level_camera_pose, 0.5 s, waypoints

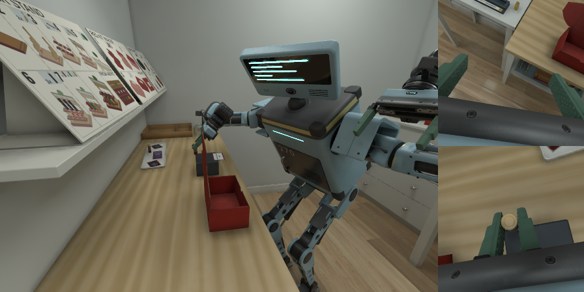R -119 327 864, -66 75 -9, -14 0 99, 18. L 375 140 418, -65 67 -35, -43 5 90, 110. Base. Camera 478, -1 35 93, 100 1 0
R470582466434575491486500599018 L594535354435567465457505590110 B500500500

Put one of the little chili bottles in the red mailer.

R490581434435575489483500599016
